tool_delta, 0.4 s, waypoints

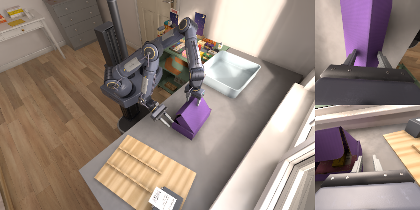R 38 840 523, 69 44 -57, -65 5 -76, 30. L 192 780 645, 3 100 -3, -78 4 62, 63. Base. Camera 953, -4 78 63, 100 5 0

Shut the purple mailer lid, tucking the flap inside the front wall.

R543584481500500500501 L500504522511500500499 B500500500
